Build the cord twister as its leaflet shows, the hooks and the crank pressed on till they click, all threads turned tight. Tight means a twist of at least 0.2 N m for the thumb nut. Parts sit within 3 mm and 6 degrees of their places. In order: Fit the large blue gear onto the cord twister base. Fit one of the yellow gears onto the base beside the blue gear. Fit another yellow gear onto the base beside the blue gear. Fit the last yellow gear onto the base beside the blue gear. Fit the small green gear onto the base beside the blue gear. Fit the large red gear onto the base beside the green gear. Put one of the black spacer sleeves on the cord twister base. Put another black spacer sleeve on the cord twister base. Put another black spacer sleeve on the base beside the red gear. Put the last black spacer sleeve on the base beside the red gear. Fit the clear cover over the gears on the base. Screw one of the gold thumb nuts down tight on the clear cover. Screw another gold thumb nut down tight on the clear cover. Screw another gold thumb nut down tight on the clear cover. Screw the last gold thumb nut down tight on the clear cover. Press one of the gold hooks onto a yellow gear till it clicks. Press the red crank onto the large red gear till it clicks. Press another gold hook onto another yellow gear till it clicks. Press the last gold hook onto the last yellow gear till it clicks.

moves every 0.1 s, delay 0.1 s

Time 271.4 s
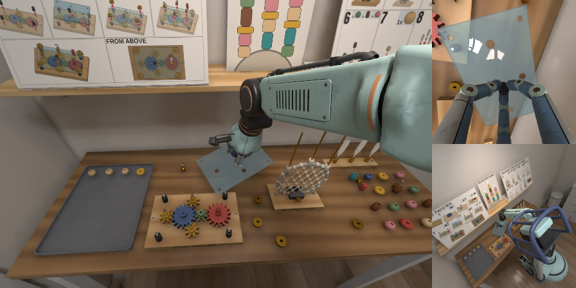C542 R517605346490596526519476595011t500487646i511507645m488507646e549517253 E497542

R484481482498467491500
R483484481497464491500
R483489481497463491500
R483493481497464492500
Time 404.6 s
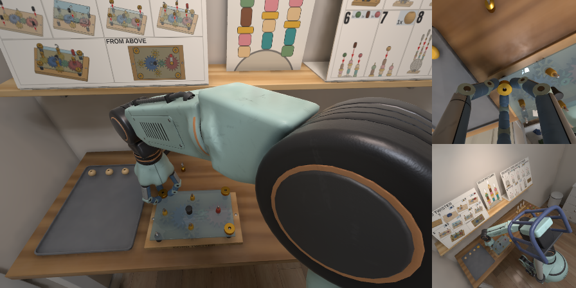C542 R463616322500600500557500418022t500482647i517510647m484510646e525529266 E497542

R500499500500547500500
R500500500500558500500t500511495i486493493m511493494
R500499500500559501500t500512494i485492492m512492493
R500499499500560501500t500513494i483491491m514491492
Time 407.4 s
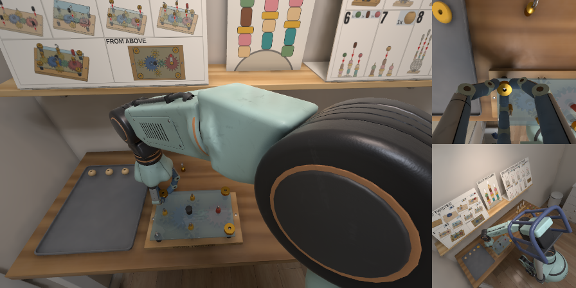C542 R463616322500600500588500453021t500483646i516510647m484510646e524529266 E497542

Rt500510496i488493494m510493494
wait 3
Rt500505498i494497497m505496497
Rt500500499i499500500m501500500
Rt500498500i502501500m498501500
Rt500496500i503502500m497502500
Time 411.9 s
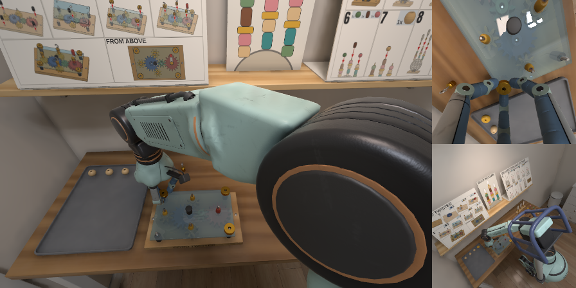C542 R463616322500600500418500443021t500481647i516510647m484509646e525529266 E497542

R500500500500523500500t500517492i479488488
R499500500500543500500t500514493i483489490m515491491
R499499500500553500500t500515493i482489489m516490491
R500499500500555501500t500517492i479488487m518489489
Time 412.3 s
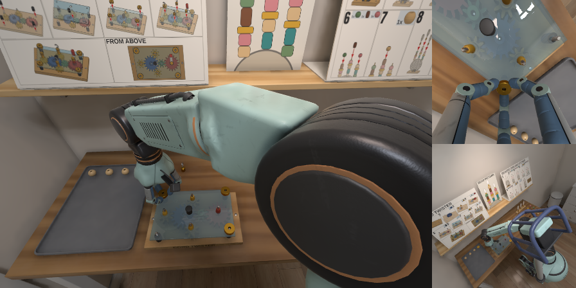C542 R463616321501600500400501493020t500482647i516509647m485509646e524529266 E497542

R500500500500556501500t500519491i477488486m520488488
R500500500500555500500i476487485m521487487
R499499500500556500500t500519490
R499499500501555500500
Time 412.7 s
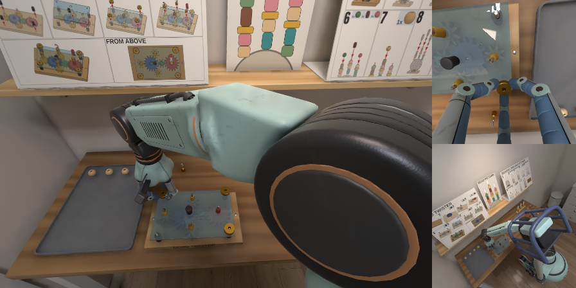C542 R463616322500600500421501561020t500482646i516509647m485509646e524529266 E497542

R499500500501555501500
R499500500501556501500
R500499500500556501500
R500499500500554500500
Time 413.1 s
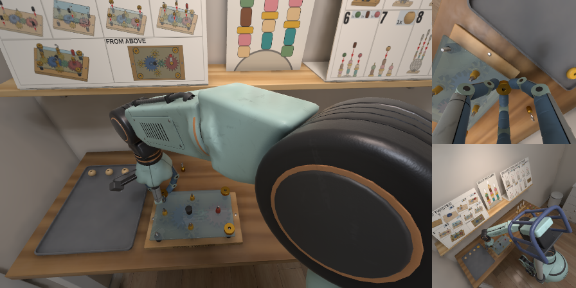C542 R463616322500600500493500600020t500482646i515509647m484509646e524529266 E497542

R499500500500554500500
R499500500501556500500
R500499500501555501500
R499499500500553501500i476488485m520485486
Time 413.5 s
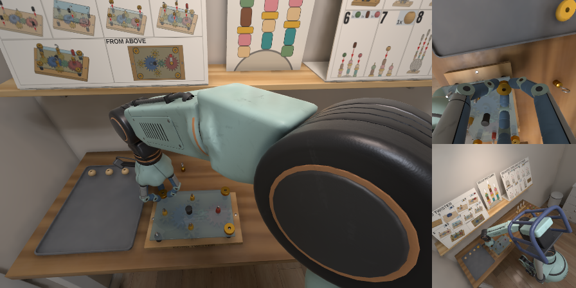C542 R463616321500600500568500573020t500482646i516508647m485510646e524529266 E497542

R500500500500541500500
R500500500500528500500t500518491i475490485m519482486
R500499500500522500500
R500499500500521500500
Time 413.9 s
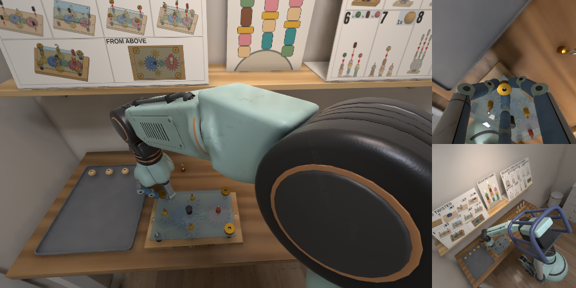C542 R463616321500600500596500527020t500482646i517507647m486511646e525529266 E497542

R499500500501520500500i474492485m518481487
R500499500501520500500
R500499500500521500500i473492485m517480486
R500500501500521500500
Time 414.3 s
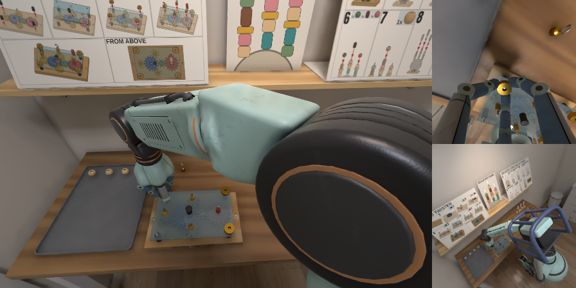C542 R463616321500600500600500496020t500482646i517507647m486512646e525529266 E497542

R500500501500521500500i472494485m516479486
R500499500500521500500
R500499499500521500500i473497486m516476486
R499499499500519500500i473499486m515474485
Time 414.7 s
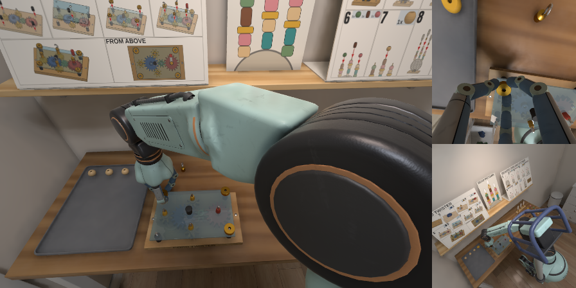C542 R463616322500600500594500466020t500482646i516504646m487514646e524529266 E497542

R499499499500512500500
Rt501518491i472501486m513472485
hold
Rt501518491i471503486m513471485
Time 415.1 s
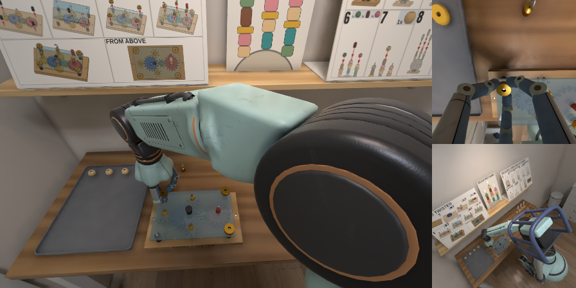C542 R463616322500600500588500453020t500483646i516504646m487514646e524529266 E497542

Rt501514494i478499490m513478489
Rt500505498i493500497m505493497
Rt500499500i501500500m499500500
Rt500497500i502502500m497501500
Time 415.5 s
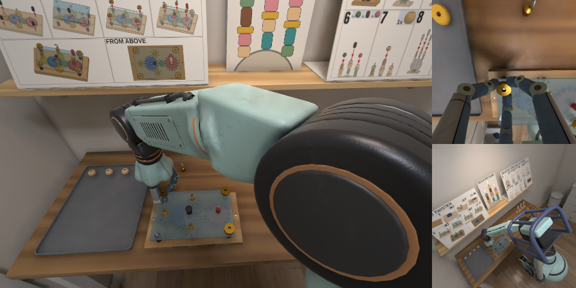C542 R463616322500600500588500453021t500482647i518503646m487515646e524529266 E497542

Rt500495500i503503500m495501500
Rt500491500i507508500m490501500
Rt500493500i507509499m491499500
Rt500496500i504508500m494498501
